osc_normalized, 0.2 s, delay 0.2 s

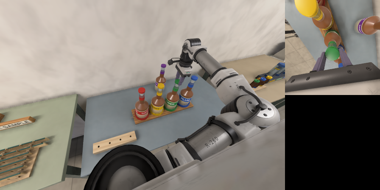R 628 -425 1040, 1 0 -100, 98 -21 1, 43. Base. Head -20 48. Camera 244 -27 1451, 63 -23 -74, -34 -94 0

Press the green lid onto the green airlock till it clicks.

[-0.003, -0.001, 0.013, 0.000, 0.000, 0.000, -0.03, 0.000, 0.000, 0.000, 0.000, 0.000]
